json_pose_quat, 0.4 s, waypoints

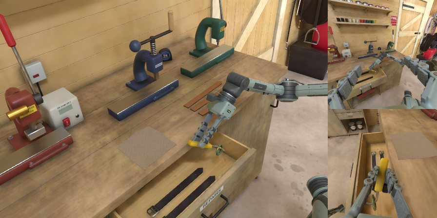R 699 -151 905, 57 48 -66, 49 -85 -19, 23. L 438 195 1271, 30 -94 -15, -92 -33 23, 116. Camera 759 574 1582, 6 -80 -59, -100 -2 -8
{"right": {"position": [0.699, -0.151, 0.905], "rotation": [0.189, -0.890, -0.200, -0.364], "gripper": 0.023}, "left": {"position": [0.438, 0.195, 1.271], "rotation": [0.444, 0.660, -0.374, 0.478], "gripper": 0.116}}

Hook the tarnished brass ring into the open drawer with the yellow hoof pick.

{"right": {"position": [0.689, -0.133, 0.827], "rotation": [0.083, -0.882, -0.253, -0.388], "gripper": 0.000}}
